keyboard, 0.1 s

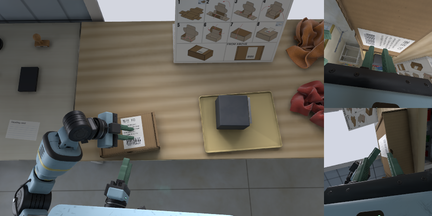R -120 903 53, 20 22 95, 4 97 -24, 44. L -117 917 161, 66 75 2, -5 2 100, 20. Base. Camera 1023, 0 96 27, 100 0 0

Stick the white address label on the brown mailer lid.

R> a1 r2 s4 L> f6 s5
